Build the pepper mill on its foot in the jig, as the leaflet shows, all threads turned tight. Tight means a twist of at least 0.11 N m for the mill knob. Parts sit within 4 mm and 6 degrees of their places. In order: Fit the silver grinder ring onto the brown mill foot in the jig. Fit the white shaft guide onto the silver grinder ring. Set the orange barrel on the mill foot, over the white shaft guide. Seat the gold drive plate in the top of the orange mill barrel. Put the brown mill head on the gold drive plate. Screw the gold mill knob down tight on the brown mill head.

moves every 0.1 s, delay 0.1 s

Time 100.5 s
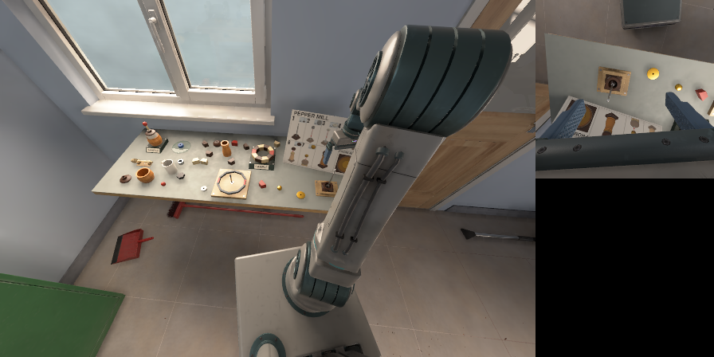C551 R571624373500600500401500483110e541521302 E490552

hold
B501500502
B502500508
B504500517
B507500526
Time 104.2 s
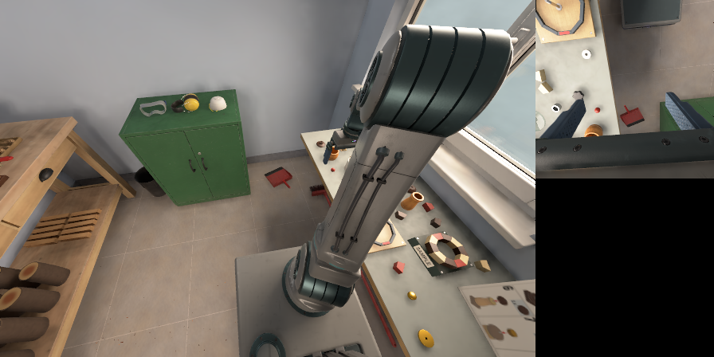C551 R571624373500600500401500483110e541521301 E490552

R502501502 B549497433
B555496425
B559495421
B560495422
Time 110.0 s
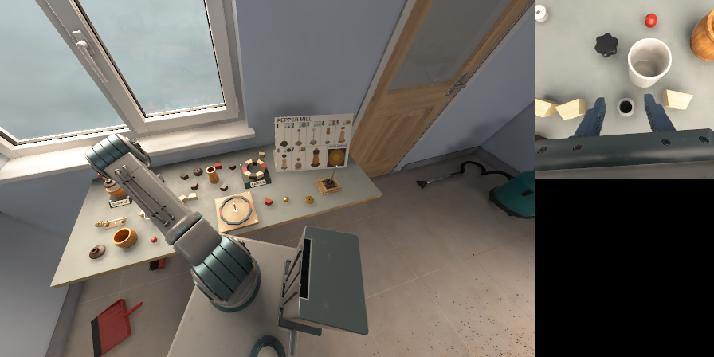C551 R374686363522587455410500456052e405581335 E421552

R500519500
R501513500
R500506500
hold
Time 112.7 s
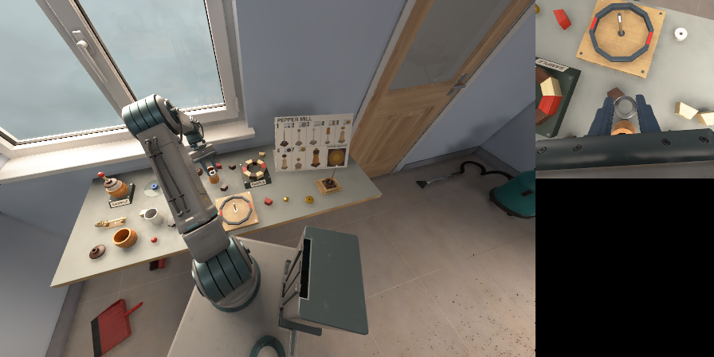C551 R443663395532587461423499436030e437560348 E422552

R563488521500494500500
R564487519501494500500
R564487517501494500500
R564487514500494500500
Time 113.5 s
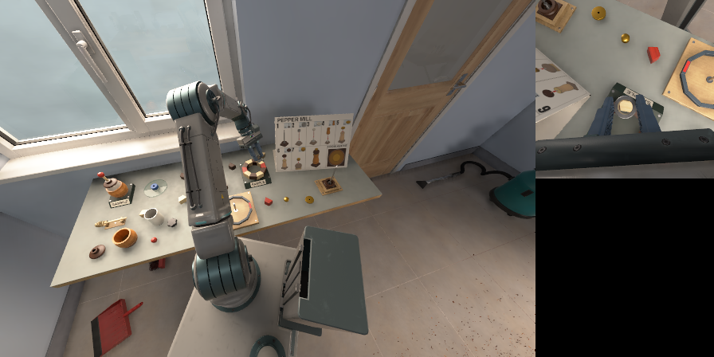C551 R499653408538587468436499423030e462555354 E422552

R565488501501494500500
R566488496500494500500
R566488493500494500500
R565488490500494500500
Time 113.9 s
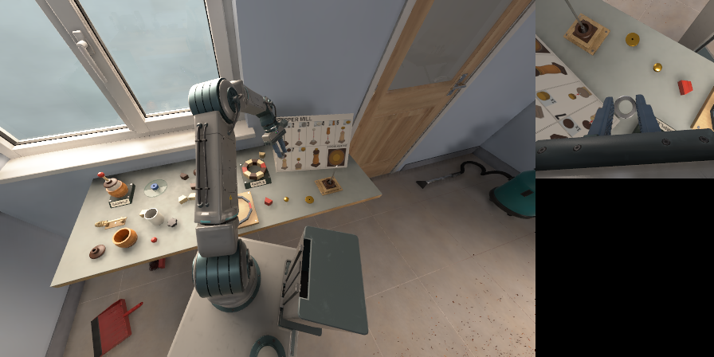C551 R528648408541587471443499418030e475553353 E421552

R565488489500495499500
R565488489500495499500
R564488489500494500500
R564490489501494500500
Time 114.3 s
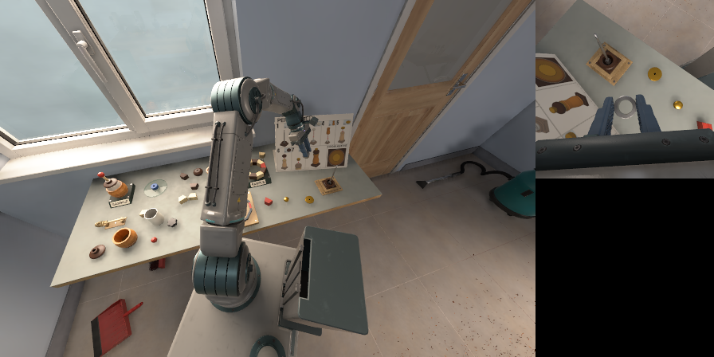C551 R559642402543587475451499413030e489552351 E422552

R562493489501494500500
R554502491500495500500
R544510493500496499500
R527516495500497499500
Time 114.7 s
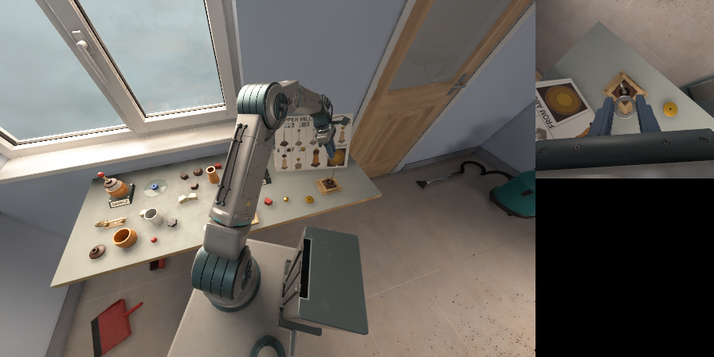C551 R583643398545587478458499409030e502556350 E422552

R512516498
R503510499500499500500
hold
R500500500
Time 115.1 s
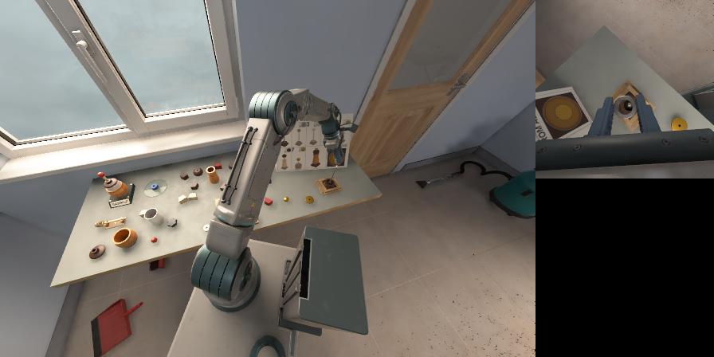C551 R586647397546587479460499408030e505558351 E422552

hold
R499501500
R500509497
R501519494
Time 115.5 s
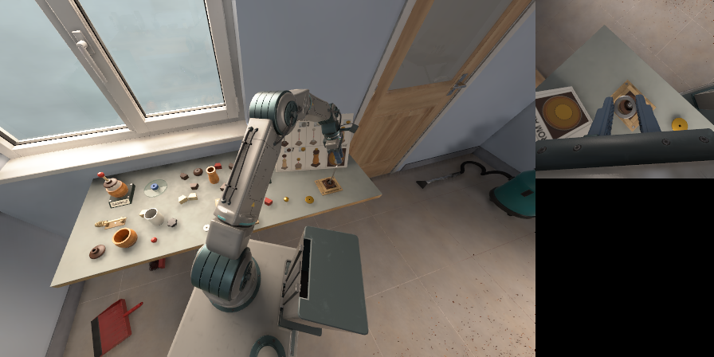C551 R586649397546587479460500409030e505559352 E422552

R501532496
R500542499
R499547500
R500546500
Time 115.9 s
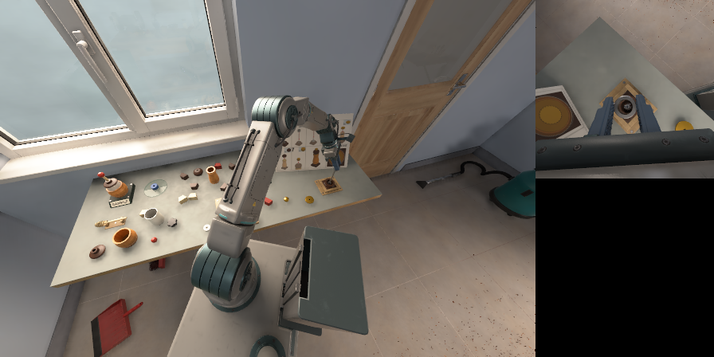C551 R586663396546587479460499409030e506567356 E422552

R500543500
R500539500
R500530500
R500521500
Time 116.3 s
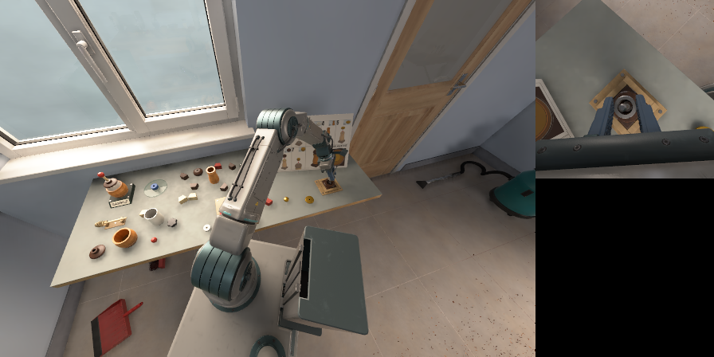C551 R586681396545587479460499409030e508577360 E422552

R500515500
R500512499
R500506500
hold
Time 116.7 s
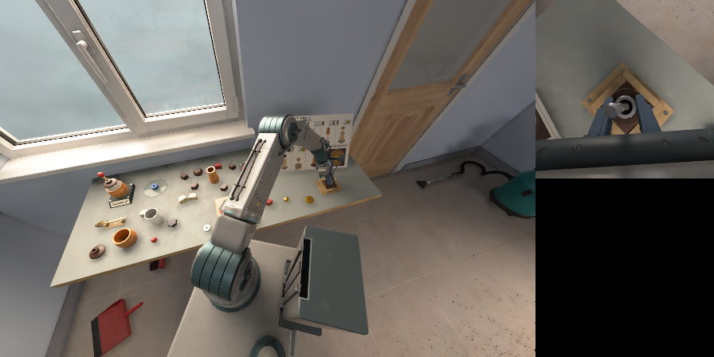C551 R587687396546587479460500409030e509580361 E422552

hold
R499501500500500500520
R498499500
R488492503
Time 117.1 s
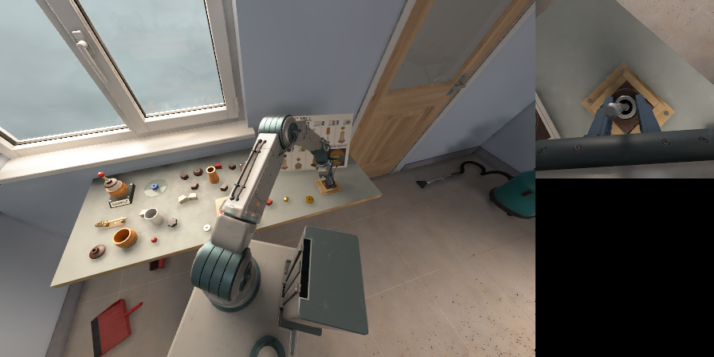C551 R586687396546587479460499409050e509580361 E422552

R476485503501500500503
R461485492
R451489477
R446492467
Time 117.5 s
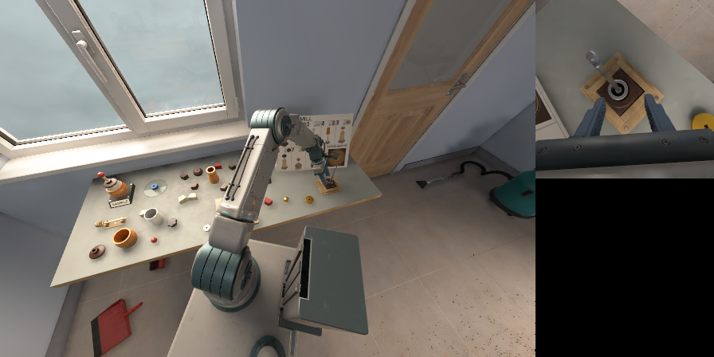C551 R571681392546587480460500408053e497569360 E422552

R445495462
R445496461499500500500
R444496462e453478490
R444496464
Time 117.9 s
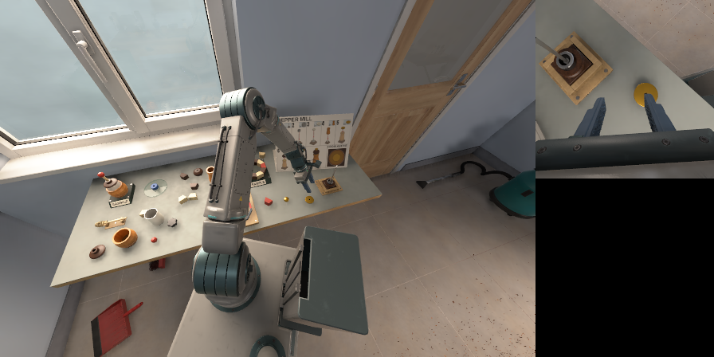C551 R550679378546587480460501408053e478557356 E422552

R443496465
R443497465
R442497466
R441496468
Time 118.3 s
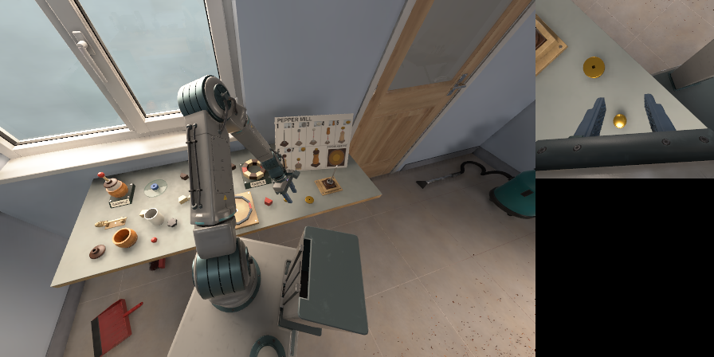C551 R522678362546587480460501408053e458550349 E422552

R440496470
R440496472
R439496475
R437497478
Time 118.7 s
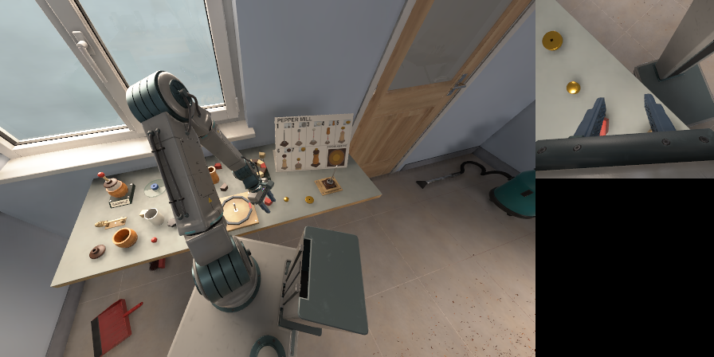C551 R496676350546587480460501408053e440545337 E422552

R436497480
R436496483
R435496486e475495469
R434497488e477498471
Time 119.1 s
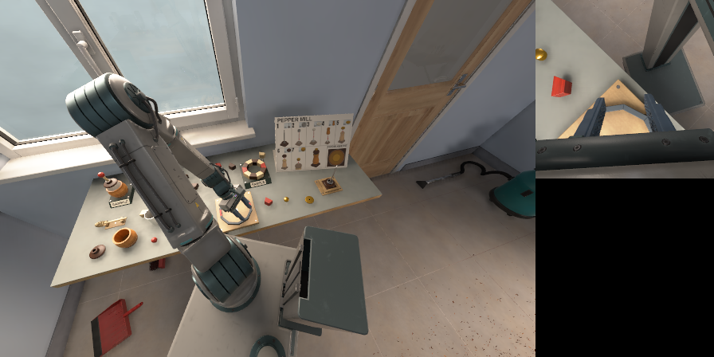C551 R468674342546586480460501408053e428542322 E422552

R434498489
R438505490
R444514491
R456526493
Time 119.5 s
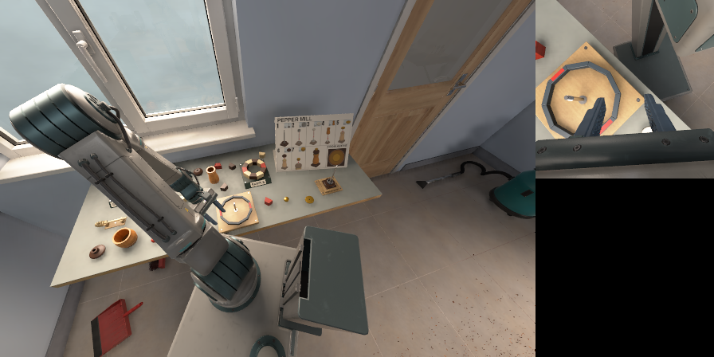C551 R445675338546587480460501408053e418544314 E421552

R471533496
R485531499
R494523500
R499512500
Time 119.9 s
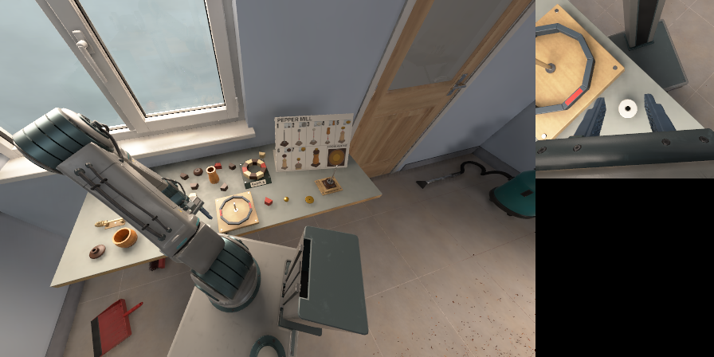C551 R434688336546586480460500409053e410555317 E422552

R500504500
hold
hold
R500505500
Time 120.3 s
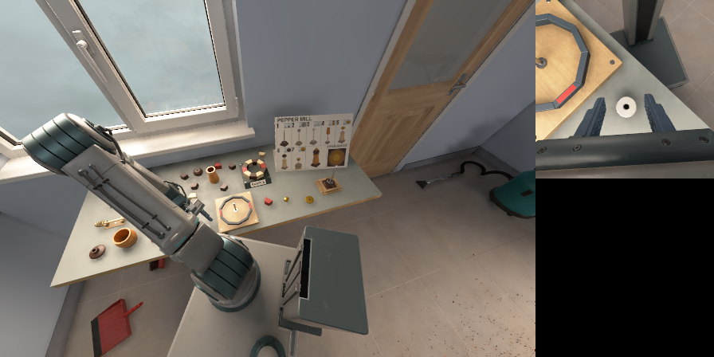C551 R434690337546587480460500409053e409556318 E422552

R500511499
R500512499
R500509499
R500505500
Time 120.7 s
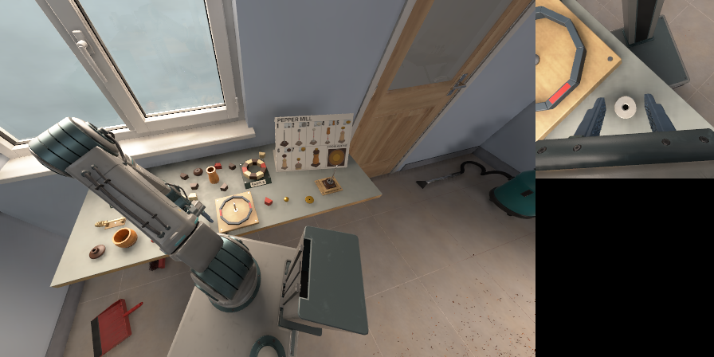C551 R434694336546587480460500409053e407559320 E422552

hold
hold
hold
R500500500500500500460
R500500500500500500460
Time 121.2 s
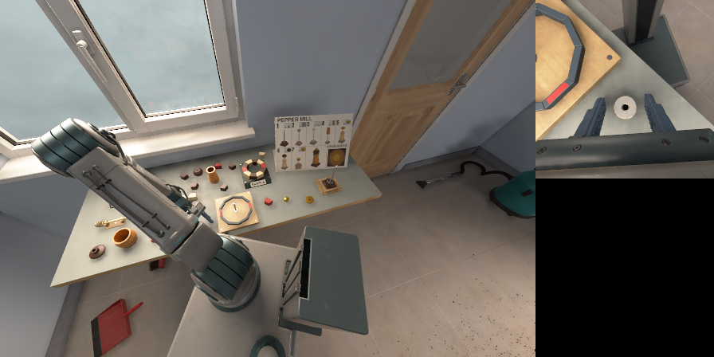C551 R434695336546587480460500409032e407560320 E422552

R500500500500500500468
hold
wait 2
R501486500
R505471501500499500500
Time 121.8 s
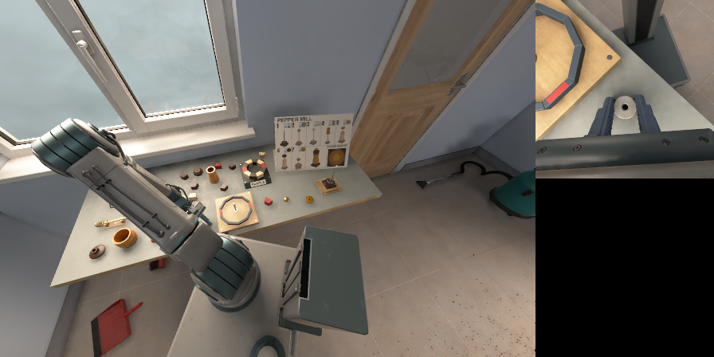C551 R434694336546587480460500409029e408558319 E421552

R520461503500498500500
R537460506500497500500
R552469508499497500500
R561481510499496499500
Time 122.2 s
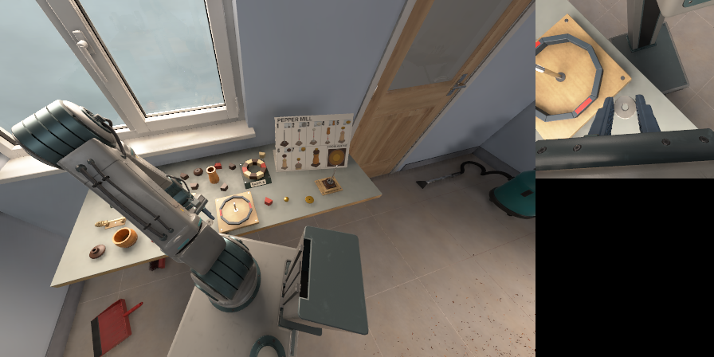C551 R445678338546587481463500407029e420544316 E422552

R564487512500496499500
R565488513501496499500
R565487514501496500500
R565487515500496500500
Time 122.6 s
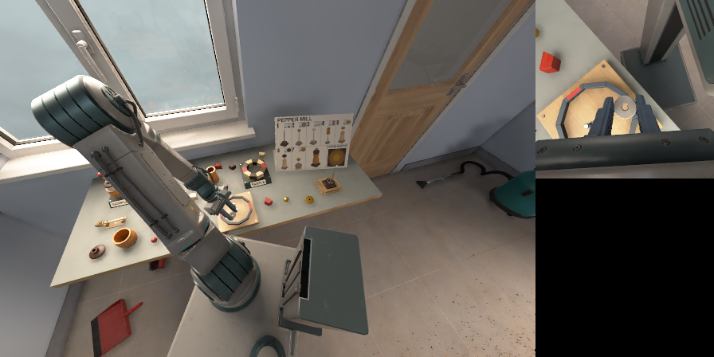C551 R472672343547587484468500405029e432539322 E422552

R565487517500496499500
R564487518500496499500
R563487520500495499500
R564488521501496499500
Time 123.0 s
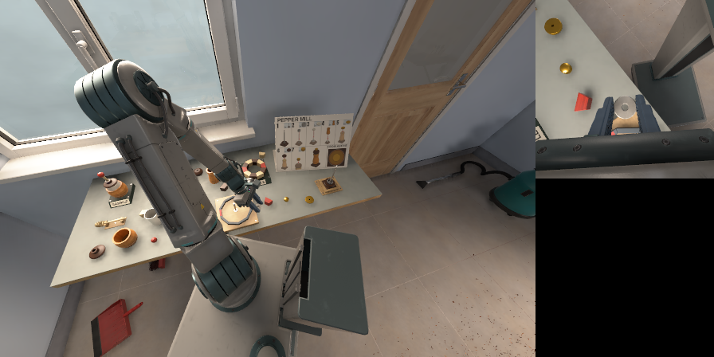C551 R500666349548587486473499404029e447536329 E422552

R564487523501496499500
R563487525500496500500e536500514
R561487528500496500500e538502513
R560487530501496499500e540502512
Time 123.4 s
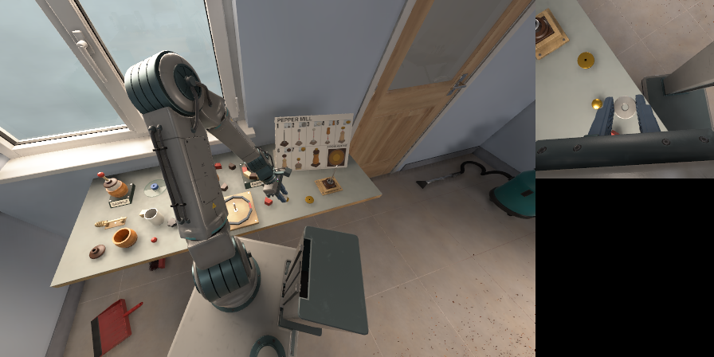C551 R527661359548587489479499402029e463536335 E422552

R559486532501495499500e541504510
R557487534500495500500
R555487536500496500500
R555487538501496499500
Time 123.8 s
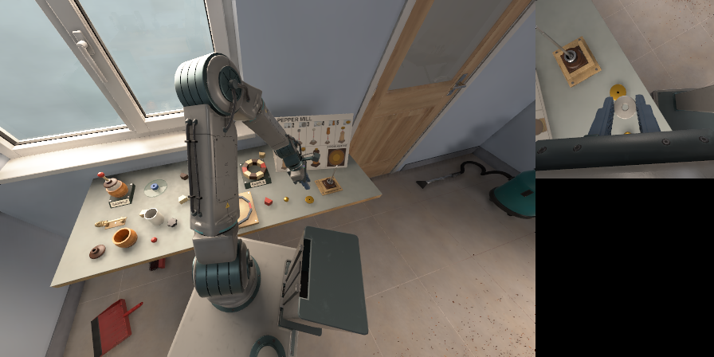C551 R552655373549587492485499401029e481539339 E422552

R554487538501496499500
R552488537501496500500
R547491533501497500500
R540496528501497500500
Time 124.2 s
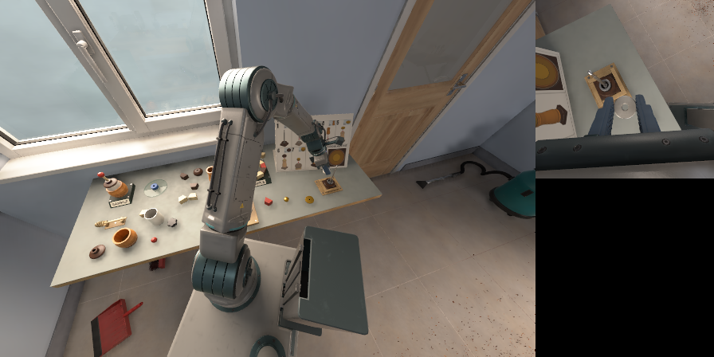C551 R578650390550587495491499400029e498546343 E422552

R527501520
R517505512
R508504506500499499500
hold
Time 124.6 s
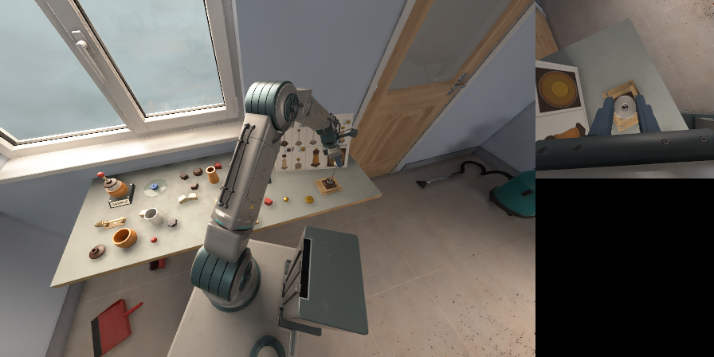C551 R587651396550587496493500400029e504552346 E422552

hold
hold
R499505501
R499509501
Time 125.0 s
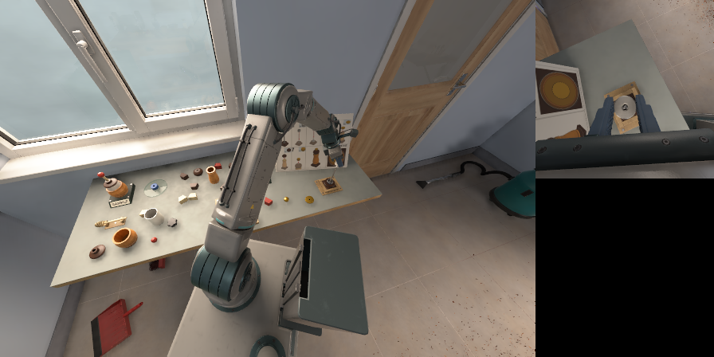C551 R587652396550586497494500400029e504552346 E422552

R499514501
R500517500
R500522500
R500527500
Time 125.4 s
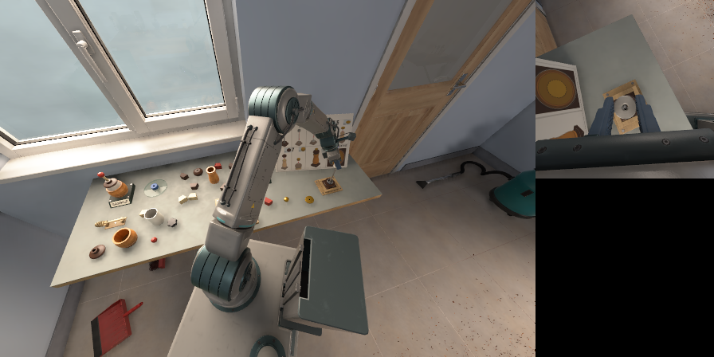C551 R587658396550586497494500400029e505556349 E422552

R500535501
R500541500
R500542500
R500538501
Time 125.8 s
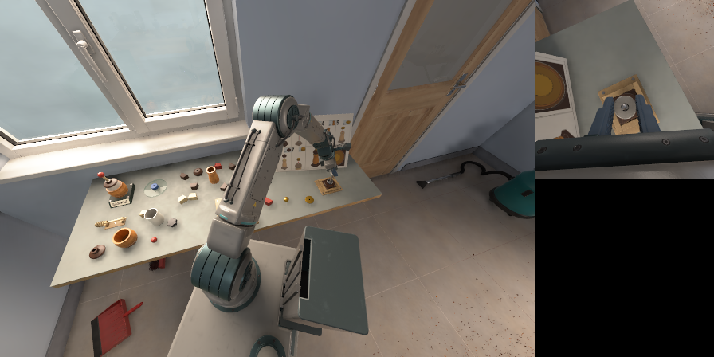C551 R587674396550586496494500400029e507566355 E422552

R499529501
R499520500
R500510500
hold
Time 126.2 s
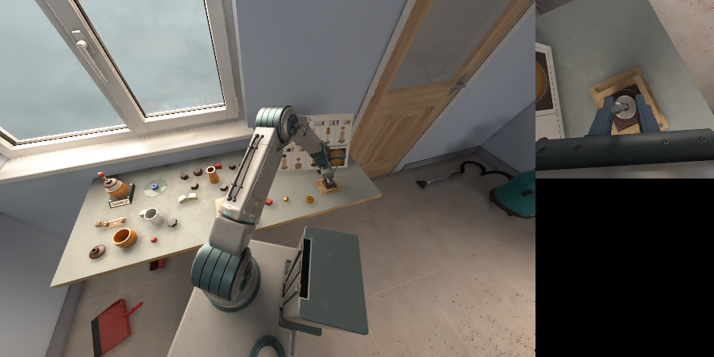C551 R587685397550586497494500400029e507572359 E421552

R500501500500500501500
hold
hold
R500500500500500500520
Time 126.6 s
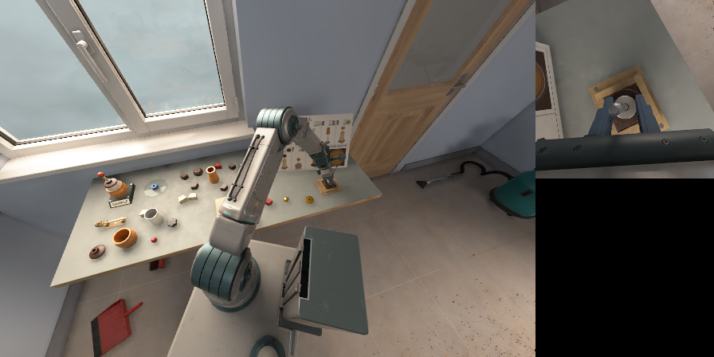C551 R587685397550587497494500400029e508572358 E422552

R498499500
R487495500
R474489501500500500519
R457486503
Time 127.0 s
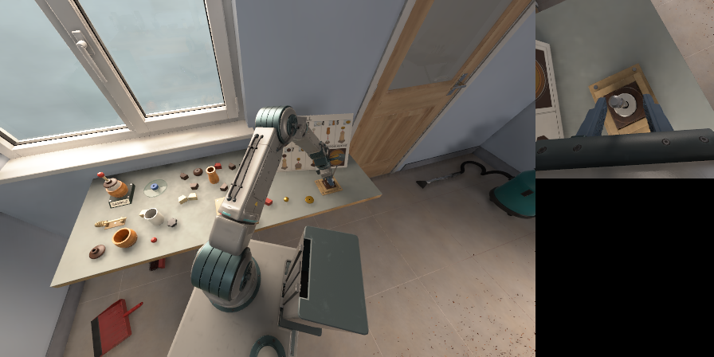C551 R583683397550587497494500400063e503569358 E421552

R445486503
R438489504
R436492503
R435494503e451488498
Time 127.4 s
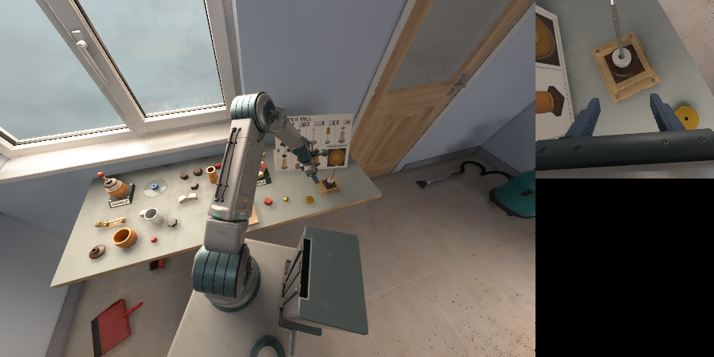C551 R556678399550586497494500400068e484561358 E422552

R436493503e452490495
R435493504e455491493
R436494504e458492491
R436494504e460493489
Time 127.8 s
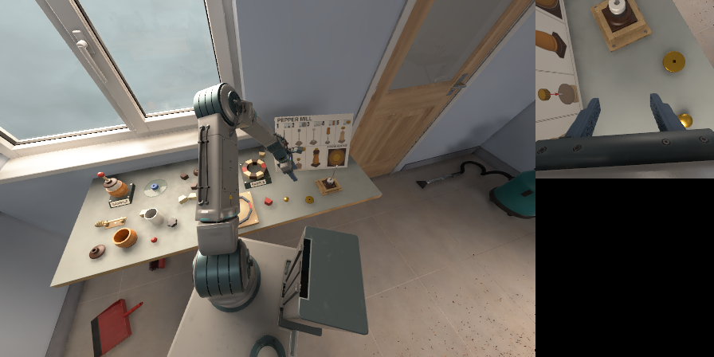C551 R531675400550586497494500400068e464557355 E422552

R436494504e463495488
R436494503e465496487
R436494503e467497487
R435494504e468498487
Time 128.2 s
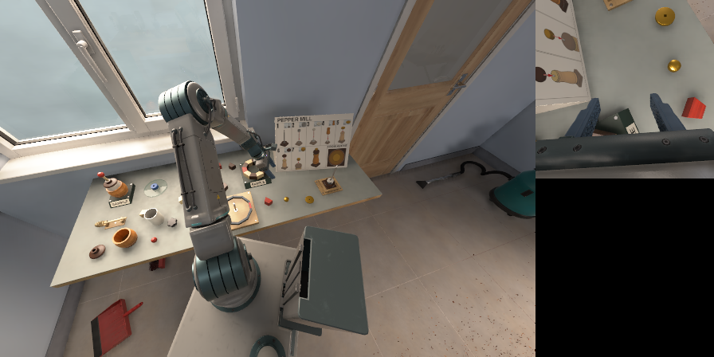C551 R503672402550586497494500400068e448555350 E422552

R435494504e470500487
R436494504e472502488
R436494504e474504489
R436493504e475505489
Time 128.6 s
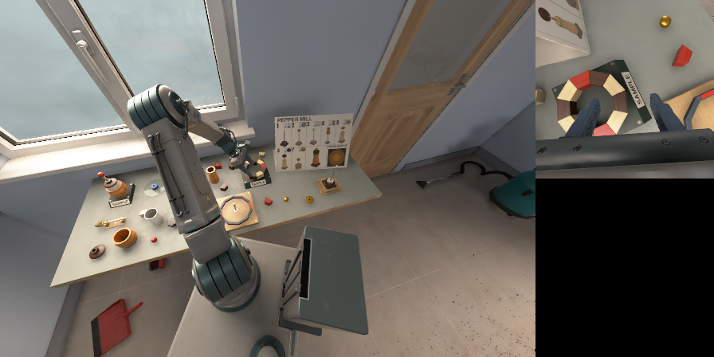C551 R472670405550586497494500400068e435556344 E422552

R436494504
R437494504
R439495503
R445498503
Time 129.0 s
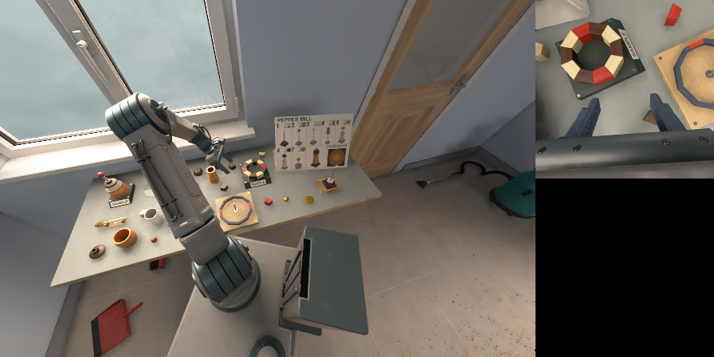C551 R448667406550586497494500400068e425560341 E422552

R455501503
R469505502
R481507501
R491505501
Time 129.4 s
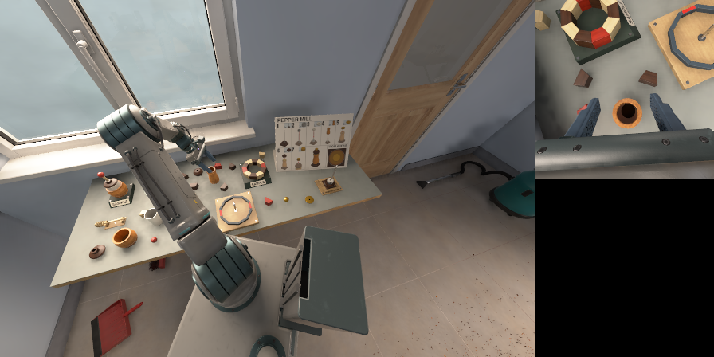C551 R430668407550586497494500400068e420565341 E422552

hold
hold
hold
hold
R502508499
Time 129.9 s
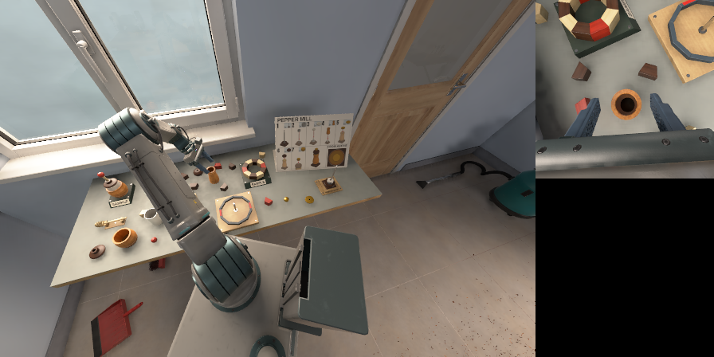C551 R429669407550587497494500400068e420566341 E422552

R503515499
R502517499
R501514500
R500508500
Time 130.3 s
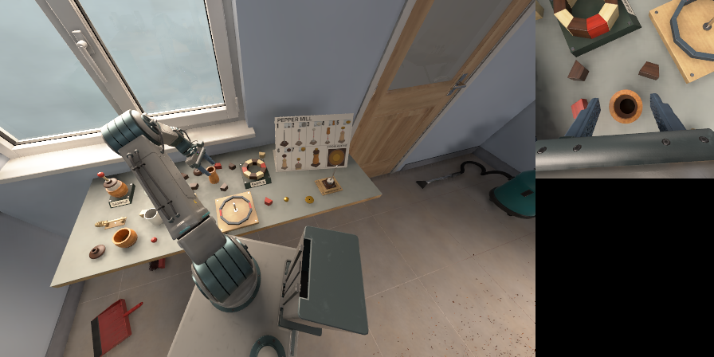C551 R430675407550587497494500400068e419569342 E422552

hold
hold
hold
R500500500500500500460
R500500500500500500460
